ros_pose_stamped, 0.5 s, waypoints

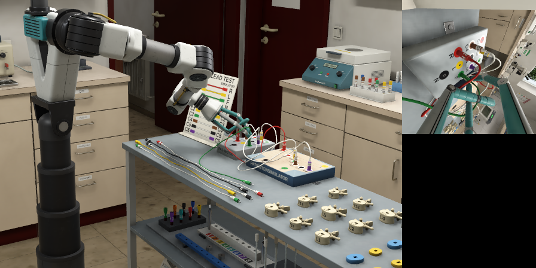R 728 -139 76, 58 -57 -58, 36 -45 82, 40, tips 0 53 154, 12 7 200, -11 7 199. Base. Camera -838 -1829 763, 60 75 -28, 79 -62 2
pose: {position: {x: 0.7281, y: -0.1389, z: 0.0763}, orientation: {x: 0.829, y: 0.316, z: 0.191, w: 0.419}}
gripper: {position: 0.0404}
thumb: {thumb_x: 0.0000, thumb_y: 0.0531, thumb_z: 0.1541}
index: {index_x: 0.0116, index_y: 0.0069, index_z: 0.1996}
middle: {middle_x: -0.0113, middle_y: 0.0066, middle_z: 0.1993}
base: {forward: 0.0000, left: 0.0000, turn_left: 0.000}

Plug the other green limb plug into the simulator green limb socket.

pose: {position: {x: 0.6977, y: -0.1101, z: 0.1287}, orientation: {x: 0.827, y: 0.342, z: 0.193, w: 0.403}}
index: {index_x: 0.0110, index_y: 0.0071, index_z: 0.1997}
middle: {middle_x: -0.0110, middle_y: 0.0065, middle_z: 0.1994}
